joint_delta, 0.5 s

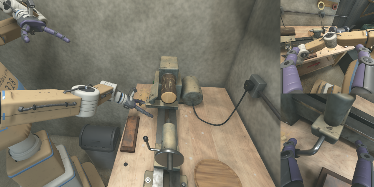R joints 64 -1 -96 45 -34 -65 -143, 608 -181 67, 71 -40 -57, -37 -91 19, 126, tips 0 -78 144, 0 74 147. L joints 93 30 -42 143 -66 -5 -117, 274 -17 497, 22 -91 -36, -90 -34 29, 126, tips 0 75 146, 0 -74 147. Torso joints 641. Camera 213 -682 665, 46 65 -61, 80 -60 -4

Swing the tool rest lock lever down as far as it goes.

R482590480655463441556499t500509504i500500500 L504494497498498497502500
